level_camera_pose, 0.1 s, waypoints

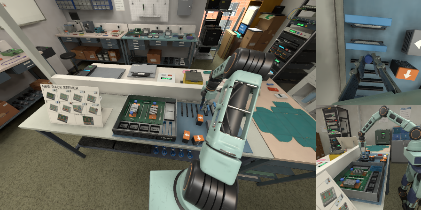R 360 632 572, 1 100 0, 22 0 -98, 23. Base. Head -1 47. Camera 697, 0 73 68, 100 0 0
R590658393501600500522500402023 B500500500 E500500

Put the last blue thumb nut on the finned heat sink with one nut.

R584644392500600500531500405012 E501501
